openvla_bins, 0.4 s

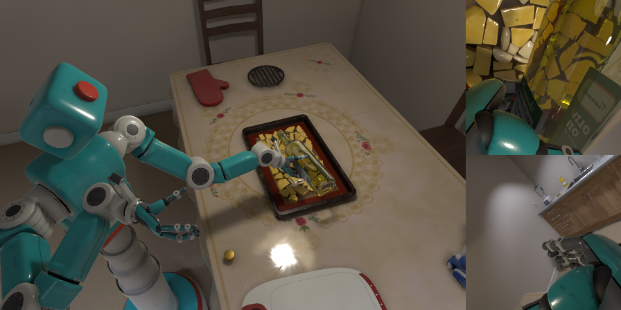R -76 92 555, 94 -34 7, 31 74 -59, 63, tips 10 -8 81, 14 69 82, 3 70 83, -8 70 80, -19 69 68. L 234 27 1062, 99 -15 5, -7 -70 -71, 58, tips 10 -1 83, 13 -70 81, 2 -67 83, -9 -68 81, -18 -68 68. Camera 1681, -7 -69 -72

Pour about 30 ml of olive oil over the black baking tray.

128 128 128 128 128 128 255 128 128 128 128 128 128 128 128 128 128 128 128 128 128 128 131 138 118 128 128 128 173 128 128 128 128 128 128 128 128 128 128 128 128 128 128 128
